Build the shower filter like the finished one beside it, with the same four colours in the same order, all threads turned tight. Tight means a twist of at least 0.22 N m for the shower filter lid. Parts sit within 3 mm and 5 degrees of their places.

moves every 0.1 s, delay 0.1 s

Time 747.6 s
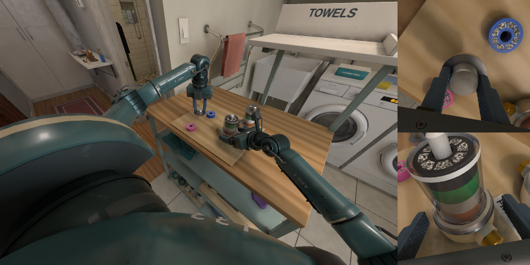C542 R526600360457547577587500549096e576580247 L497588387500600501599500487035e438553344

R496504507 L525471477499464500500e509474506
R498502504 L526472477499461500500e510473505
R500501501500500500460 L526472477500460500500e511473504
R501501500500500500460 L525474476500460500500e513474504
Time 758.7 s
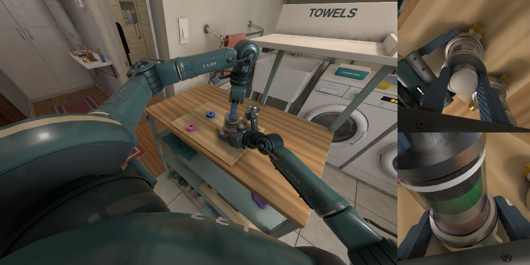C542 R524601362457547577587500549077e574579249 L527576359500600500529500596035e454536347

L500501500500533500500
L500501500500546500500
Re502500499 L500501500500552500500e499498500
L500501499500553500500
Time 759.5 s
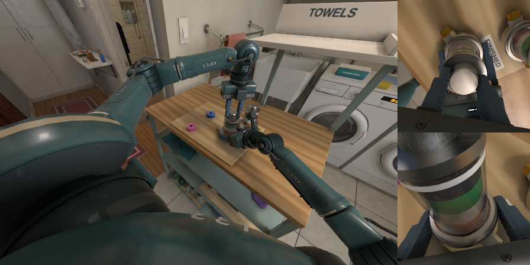C542 R524601362457547577587500549077e575579249 L527576359500600500599500489035e454536347

L500501499500554500500
L500501499500553500500
L500501499500553500500
L500501500500553500500
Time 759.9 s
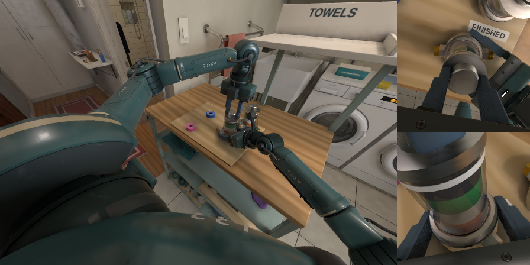C542 R524601362457547577587500549077e575579249 L527576359500600500562500421035e454536347

L500501500500553500500e499498500
Re499503499 L500501499500553500500
L500500499500553500500
L500500499500553500500
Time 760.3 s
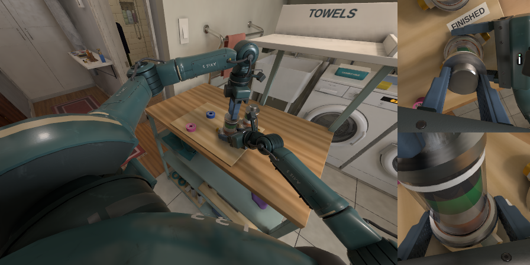C542 R525601362457547577587500549077e574580249 L527577359500600500489500401035e454537347

L500500499500553500500e500497500
L500500499500554500500
L500500499500553500500
L500500499500553500500
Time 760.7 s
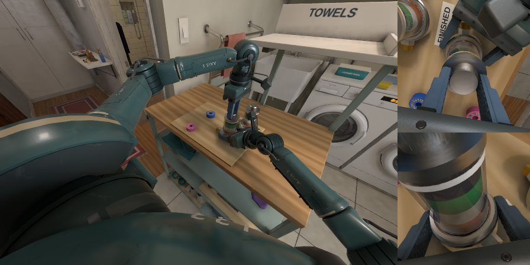C542 R524601362457547577587500549077e574579249 L527577359500600500422500438035e454536347

L500500499500553500500
L500500499500553500500
L500500500500553500500
L500500500500553500500
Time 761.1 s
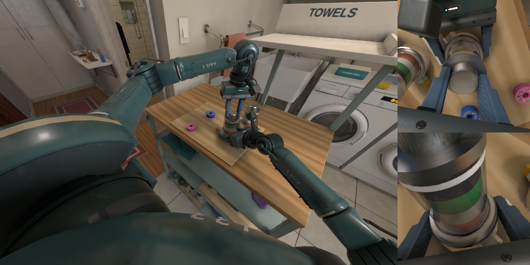C542 R524601362457547577587500549077e574579249 L527577359500600501401500510035e454536347

L500500499500554500500
L500500499500553500500
L500500499500553500500
L500500499500550500500
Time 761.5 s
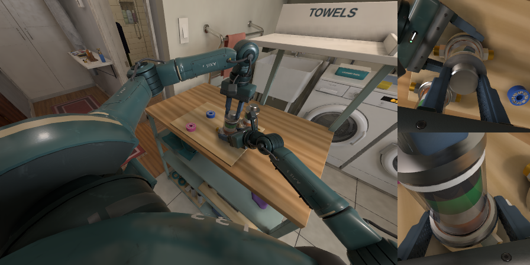C542 R524601362457547577587500549077e574579249 L527577359500600500445500584035e454537347

L500500499500531500500
L500500499500512500512
hold
hold
